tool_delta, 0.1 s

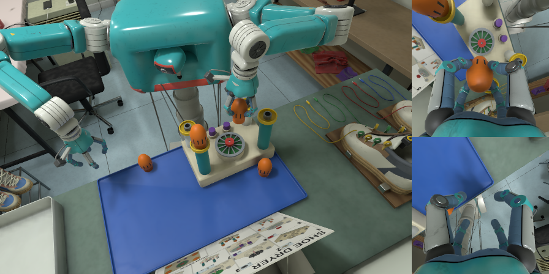R -439 667 447, 0 100 0, -55 1 84, 66, tips 0 -40 123, 40 0 123, 0 40 123, -39 0 123. L 47 536 506, -8 100 2, -64 -7 77, 41, tips 0 26 122, 28 0 122, 0 -29 122, -27 0 122. Base. Camera 1631, -7 80 60, 100 9 0

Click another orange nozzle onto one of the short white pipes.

R500500500500500500501t500500500i500500500m500500500r500500500 L455527514498499516485t500474486i464500479m500537478r537500477 B500500500
